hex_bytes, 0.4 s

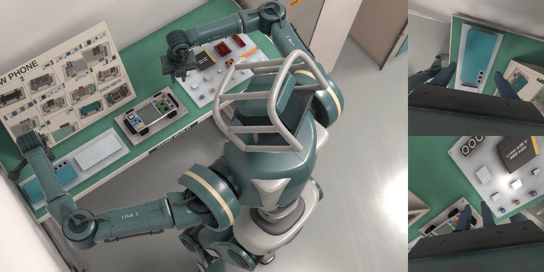R -26 1662 1032, 1 100 0, 97 -1 22, 23. L -423 1648 678, 0 100 0, -59 0 80, 88. Base. Camera 1725, 3 90 44, 100 -4 0

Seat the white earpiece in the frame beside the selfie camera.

A1D91A807802808B94CA7800800800800800800345800800800
